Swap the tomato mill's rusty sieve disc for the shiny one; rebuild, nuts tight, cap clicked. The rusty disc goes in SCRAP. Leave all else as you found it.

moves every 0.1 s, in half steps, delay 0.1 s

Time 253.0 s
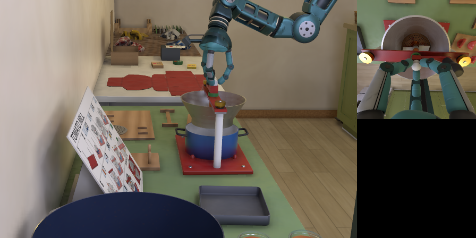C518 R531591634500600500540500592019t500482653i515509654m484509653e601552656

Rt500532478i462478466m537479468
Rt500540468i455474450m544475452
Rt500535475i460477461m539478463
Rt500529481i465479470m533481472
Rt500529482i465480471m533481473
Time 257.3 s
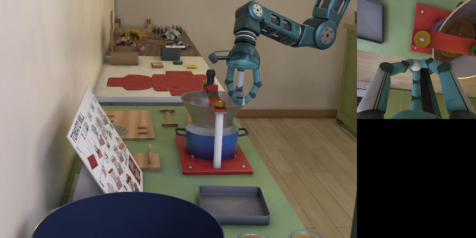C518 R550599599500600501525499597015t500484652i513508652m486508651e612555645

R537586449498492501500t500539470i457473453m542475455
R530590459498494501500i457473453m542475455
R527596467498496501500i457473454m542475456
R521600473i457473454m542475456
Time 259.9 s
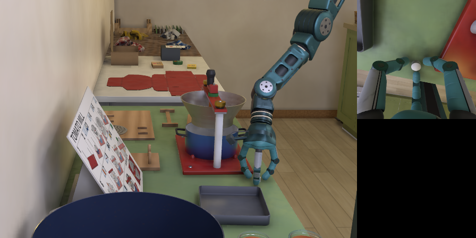C518 R561650583499600500518500598040t500470653i524514652m476514652e603547630

hold
hold
R500498500
R500492500
R500474500
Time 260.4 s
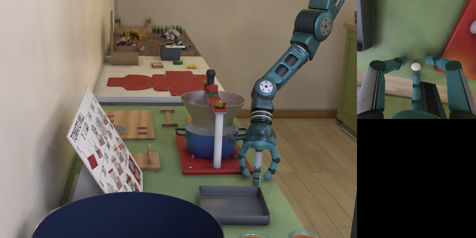C518 R561649583499600500518500598046t500469652i527516652m473516653e603547631

R500454500
R499430503
R497408508
R490394513
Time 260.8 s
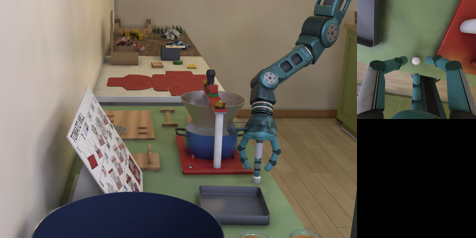C518 R561641583499600500518500598046t500469652i527516652m473516653e611553637

R485392520
R476394526499504498500
R473400533501506497500
R467404540502506499500
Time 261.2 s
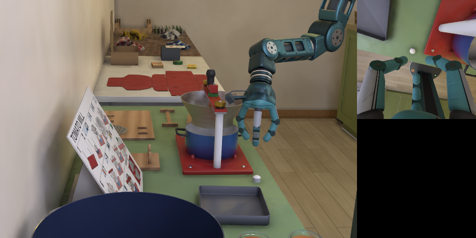C518 R559619587499600499519501598046t500469652i527516652m473516653e616556643

R464408548500508500500
R459414557500510500500
R456420565502512499500
R454430570502512499500
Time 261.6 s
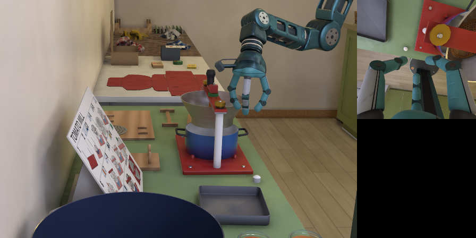C518 R552600597499600499525501597046t500469652i527516652m473516653e613556645

R452436575500514500500
R452444582500514500500
R452452586502516499500
R454462590502514499500
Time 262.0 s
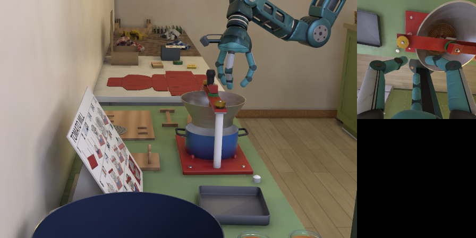C518 R542586613499600499534501594046t500469652i527516652m473516653e607554649

R456470589502514499500
R466490573502510499500
R476512552
R490520526
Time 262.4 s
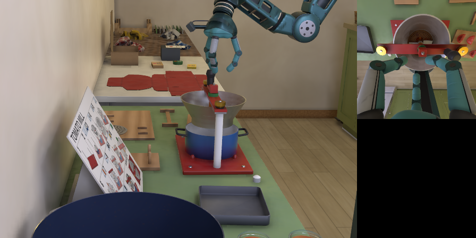C518 R533580631500600500543500590046t500469652i527516652m473516653e600551655

hold
R500502500
hold
hold
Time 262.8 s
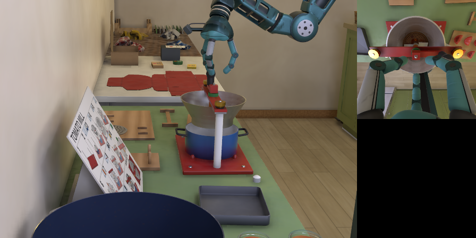C518 R532583634500600500543500590046t500469652i527516652m473516653e600551656

R499516498500502500500
R501538497
R501552497500502500500
R499550498
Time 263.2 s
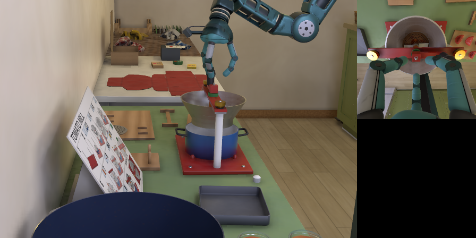C518 R532586634500600500544500590046t500469652i527516652m473516653e601552656

R500540500
R500528500
R500516500
hold
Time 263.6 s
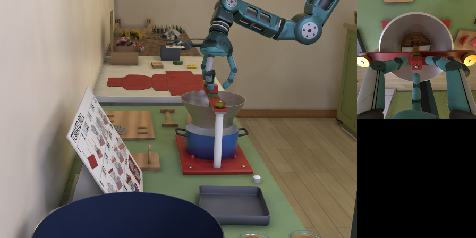C518 R532595634500600500545500590046t500469652i527516652m473516653e604553656

hold
hold
Rm501499500
Rt500504500i496498500m504497500
hold
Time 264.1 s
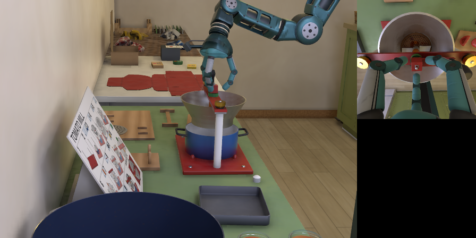C518 R532596634500600500545500590046t500469652i527516652m473516652e604553656

Rt500504500m504497500
Rt500504500i496498500m504497500
Rt500504500i496498500m504497500
Rt500504500m504497500
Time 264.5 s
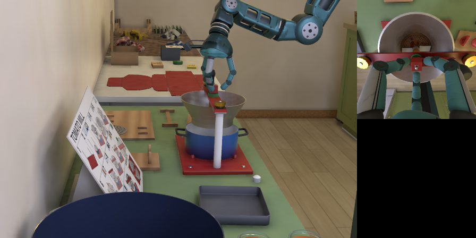C518 R532596634500600500545500590034t500475652i522513652m479512653e604553656

Rt500504500i496498500m505497500
Rt500504500i496498500m505497500
Rt500504500i496498500m505497500
Rt500499500i499499500m505497500
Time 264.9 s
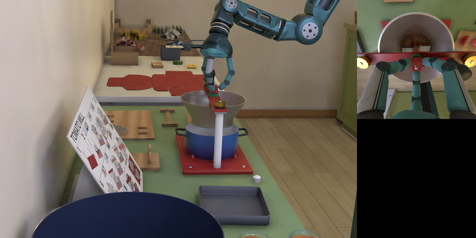C518 R532595634500600500545500590026t500478652i520511652m484509653e604553656

Ri501500500m505497500
Rt500501500i499499500m501499500
Rt500507498i492496497m507496496
Rt500512496i486492494m512493492
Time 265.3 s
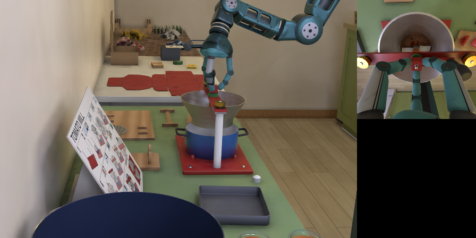C518 R532595634500600500545500590024t500478653i520512653m486508653e604553656

Rt500513494i483490492m516491490
Rt500509496i488493495m510494494
hold
hold
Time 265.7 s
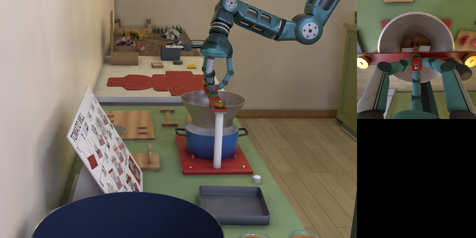C518 R532596634500600500545500590020t500480652i518511652m488507652e604553656

hold
R500490500
R500478500
R498470501t500510496i487493494m510494494
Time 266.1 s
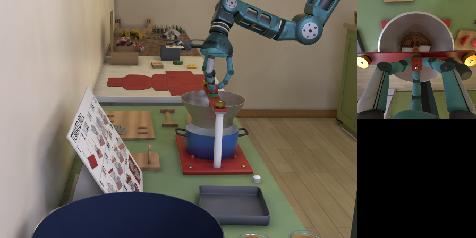C518 R532595634500600500545500590020t500480652i518511652m488507652e604553656

R500468500t500511495i486492492m512493493
R500470500t500509496i488493494m509495495
R500468500
R501468497t500510496i487492493m510494495
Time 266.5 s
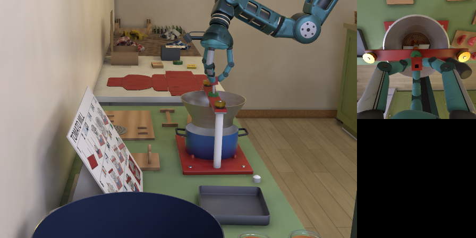C518 R532588634500600500545500590020t500480652i518511652m488507652e602552656

R503466492500496500500t500512495i485492492m512493494
R510456472500488500500t500513494i483491491m513493492
R517448449500480500500
R526452424500472500500m513493492
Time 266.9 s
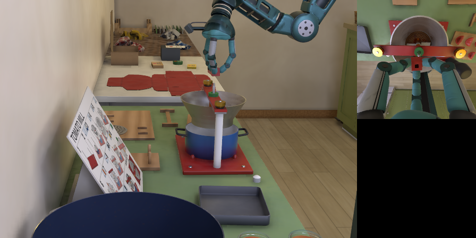C518 R533580630500600500540500592019t500480652i518511652m489507652e600551655

R534460407500466500500m512493493
R542474399500464500500
R545486398500462500500
R548500399499462498500
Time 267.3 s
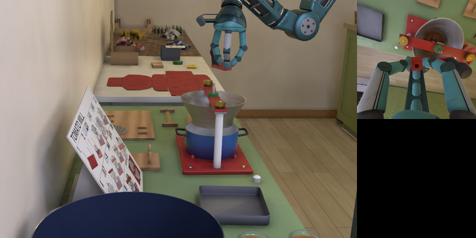C518 R540573611499600500517500599019t500480652i518511652m489506651e598549647

R549510401499462498500
R551528406500466500500
R551540411500468500500
R548558418500470500500
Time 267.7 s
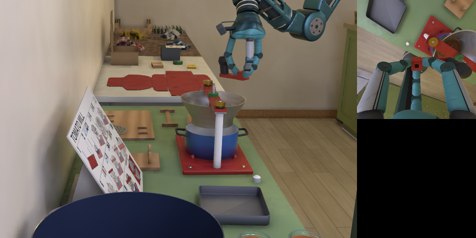C518 R550577591500600500491500600019t500480652i518511652m489506651e600548638

R543570427498472501500
R539584440498476501500
R533592451498480501500i483490490m511494494
R525600463500484500500
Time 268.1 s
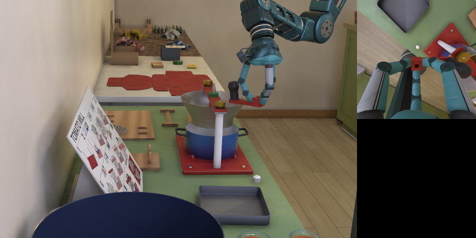C518 R559592576500600500472500596019t500480652i518511652m489506651e605549632

R520604472500488500500
R514606481498492501500
R510606487498494501500
R506590493498496501500
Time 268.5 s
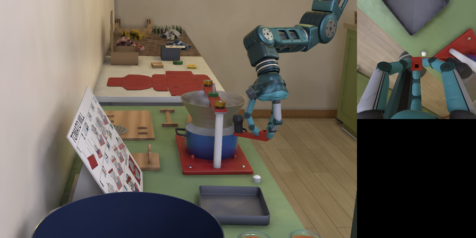C518 R563614570500600501464500593019t500480652i518510652m489506651e606548630

R503570497
R500540500498498501500
hold
hold
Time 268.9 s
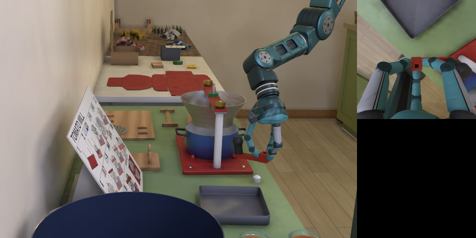C518 R563627570500600500462500593019t500480652i518510652m489506651e603545627

hold
R502500499
R500510500e502510499
R500526500t500513494i483490490m511495495e502528499
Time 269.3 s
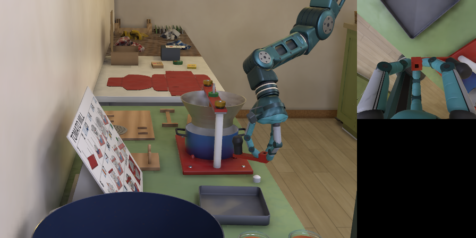C518 R564627570500600500462500593019t500480652i518510652m489506651e603545627

R500542500e500542500
R500552500e499544498
R500552500e497542497
R500548500e498540496
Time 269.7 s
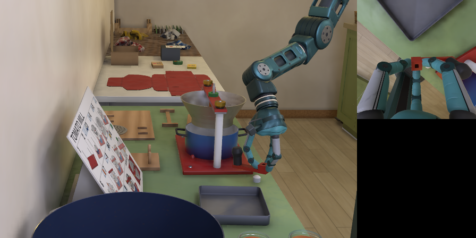C518 R564636570500600500462500592019t500480652i518510652m489507652e603552626

R499536498e503544501
R499520498e506540504
R500506500
hold
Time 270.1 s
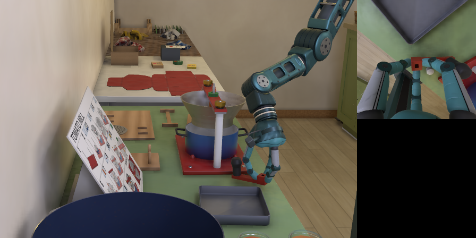C518 R563643569500600500462500593019t500480652i518510652m489507652e603561626

hold
hold
R500514500
R500526500
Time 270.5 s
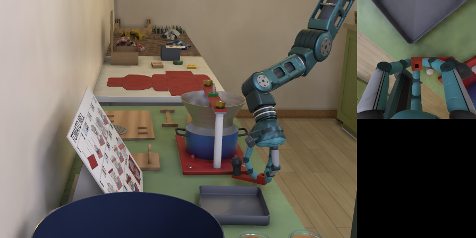C518 R564643569500600500462500593019t500480652i518510652m489507652e603561627

R500526500
R498518501
hold
hold
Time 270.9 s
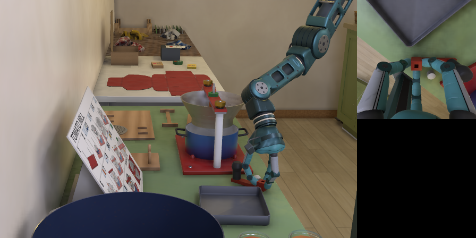C518 R564648570500600500462500593019t500480652i517510651m489507652e601559624

hold
R500502500t500507497i492495496m505497497
Rt500499500i499500500m501500500
Ri501500500m499500500
Rt500499500i501501500m499501500
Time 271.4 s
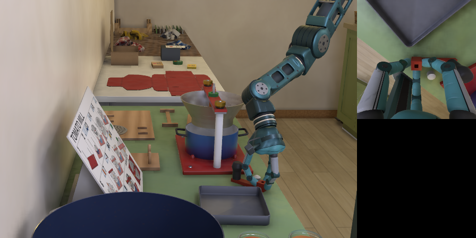C518 R563648570500600500462500592020t500479652i518510651m488507652e601559624

Rt500499500i502501500m498501500
Rt500498500i502501500m497502500
Rt500491500i509505501m489507500
Rt500490499i513507501m487508500
Rt500494500i514508502
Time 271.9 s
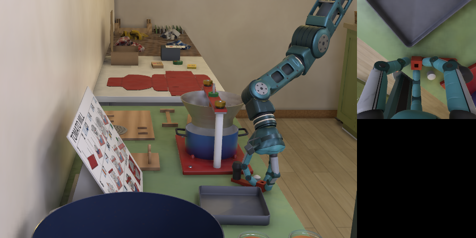C518 R563648570500600500462500593033t500472653i522513651m482511652e601559624

Ri512507501
Ri509505501
hold
R500500500i504502501
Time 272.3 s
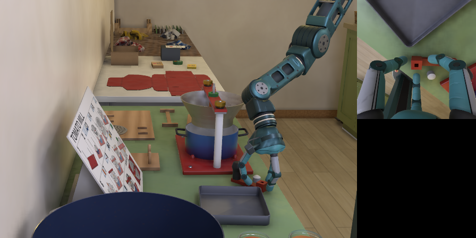C518 R564648569500600500462500593051t500469653i533519652m473515653e601559624

R500498500i498499501
R500486500i493496500
R500472500i491495500
R500470500
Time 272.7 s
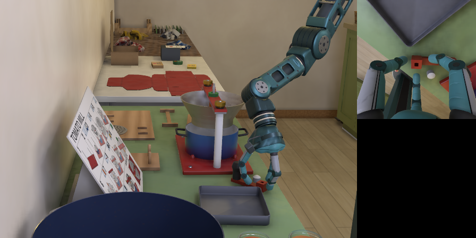C518 R563646569500600500462500593050t500469653i532519653m473515653e601559625

R501484502
hold
R500500500
hold
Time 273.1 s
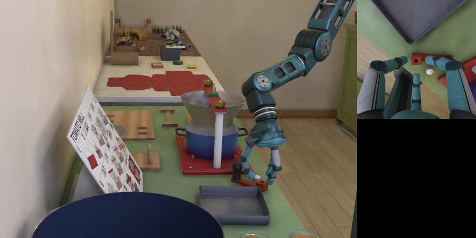C518 R564643570500600500462500593046t500469653i527516653m473515653e603561627

R500494500
R500482500e500482500
R500466500e500464500
R500452500e500456500
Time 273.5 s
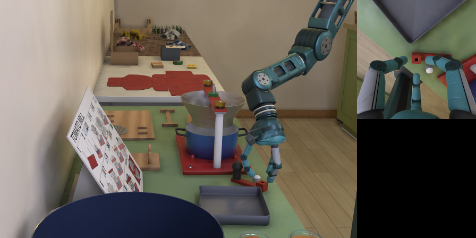C518 R563640570500600500462500593046t500469653i527516653m473515653e603561627

R503452501e503458503
R501458502e500456500
R500472500e497460497
hold
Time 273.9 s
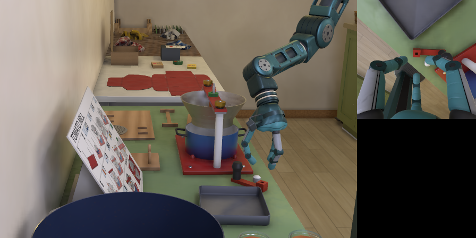C518 R564631570500600500462500593046t500469653i527516653m473515653e604552627

hold
hold
hold
hold
R497470508500506500500
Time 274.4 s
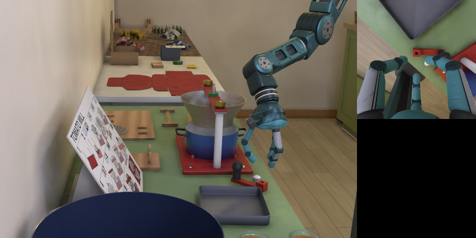C518 R563630569500600500462500593046t500469653i527516653m473515653e603549627

R493442518500514500500
R486422539500524500500
R480420559500532500500
R474424572500538500500
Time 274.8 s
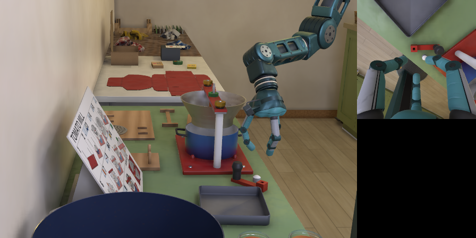C518 R562621573500600499471500596046t500469653i527516653m473515653e607553632

R472434577502540499500
R470444578502538499500
R469450579502538499500
R469454579502538499500
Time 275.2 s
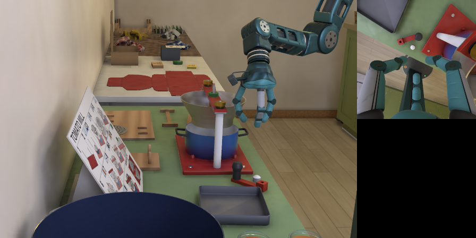C518 R557607589500600499497501600046t500469653i527516653m473515653e612558641

R471458580502540499500
R471462580500540500500
R470466578500538500500
R472468577502538499500
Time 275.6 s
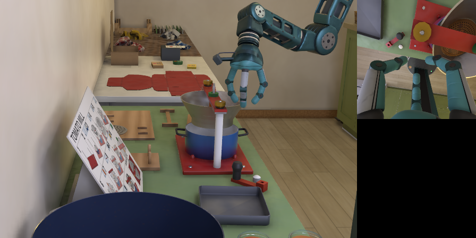C518 R551598605500600499525501597046t500469653i527516653m473515653e613560648

R472468575503538501500
R472472575503538501500
R472474575502538499500
R472476575500538500500
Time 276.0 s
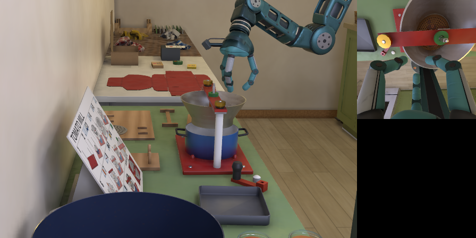C518 R545591621500600500550500586046t500469653i527516653m473515653e613560652

R472476575500538500500
R472478575502538499500
R472480575502538499500
R472484575501538502500
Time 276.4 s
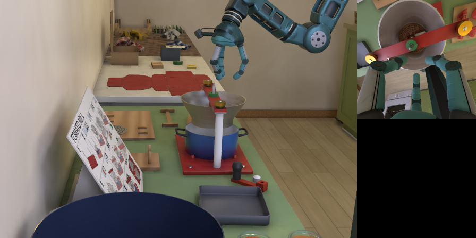C518 R539586637500600500572500569046t500469653i527516653m473515653e610560656

R472486575501538502500
R472488575502538499500
R473492575502540499500
R474500572502538499500
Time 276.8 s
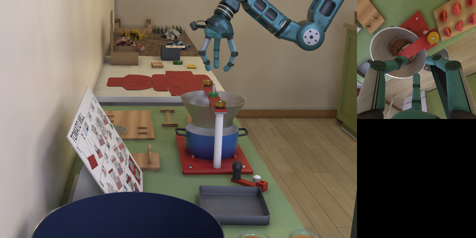C518 R534583653500600500588500547046t500469653i527516653m473515653e607558660

R476506565501536502500
R483522547501528502500
R490534526500520500500
R496528511502510499500
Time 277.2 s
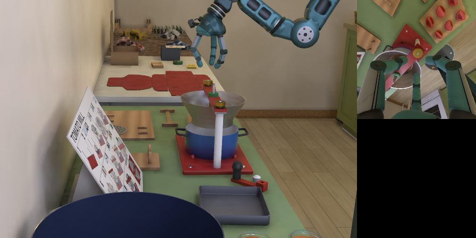C518 R529585666500600500597500523046t500469653i527516653m473515653e605557664

hold
hold
hold
hold
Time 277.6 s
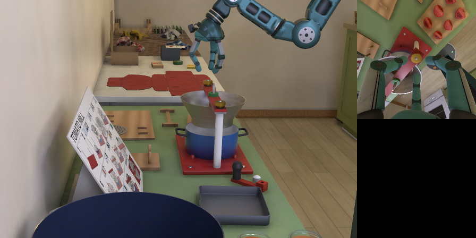C518 R529588667500600500598500519046t500469653i527516653m473515653e606558664

hold
R500522500498502501500
R500542500498504501500
R503548501
R502540499
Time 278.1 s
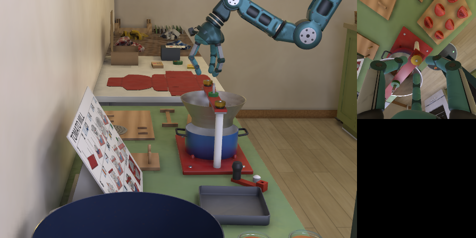C518 R528593667500600500598500518046t500469653i527516653m473515653e607558664

R500530500
R500520500
R500510500
hold
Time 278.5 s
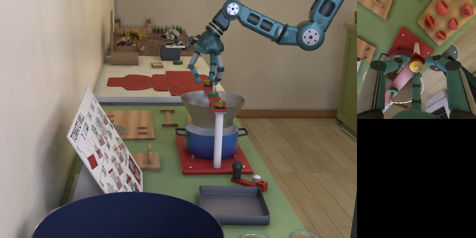C518 R529599667500600500598500517046t500469653i527516653m473515653e609559664

hold
Rt500503500i497499500m503499500
Rt500506500i496497500m504497500
hold
Rt500506500i495497500m504497500
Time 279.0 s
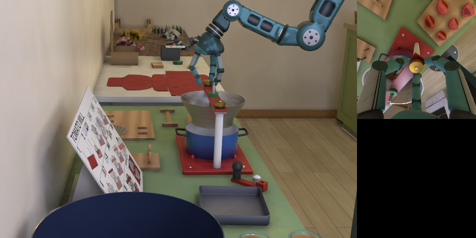C518 R529600667500600500598500517039t500472653i525514653m476514653e609559664

Rt500506500i496497500m504497500
Rt500506500i495497500m504497500
Rt500501500i495497500m505497500
Ri495497500m505497500
